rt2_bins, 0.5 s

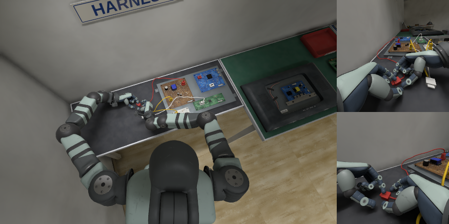R 523 161 2, 39 69 -61, 86 -51 -3, 18, tips 13 17 104, 14 60 105, 5 36 62, -8 34 55. L 521 189 15, -41 -53 -74, -79 62 -1, 12, tips 13 -22 104, 13 -57 106, 5 -37 62, -8 -34 55. Base. Camera 107 10 985, 35 -2 -94, -3 -100 1

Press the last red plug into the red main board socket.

0 129 129 132 128 128 128 196 128 128 128 128 128 128 128 128 128 128 128 128 128 128 128 128 128 128 216 128 128 128 128 128 127 128 128 128 128 128 128 128 128 128
